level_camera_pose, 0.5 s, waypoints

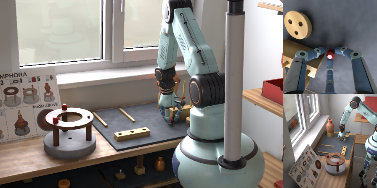R 177 799 1807, 17 98 8, -95 19 -26, 33, tips 0 -25 147, 21 12 147, -21 12 147. Base. Camera 830, 1 35 94, 100 -4 0
R544700702517598508405519474033t500500500i500500500m500500500 B500500500

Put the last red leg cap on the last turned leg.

R544700702517598508405519474015t500509500i494495500m508496500
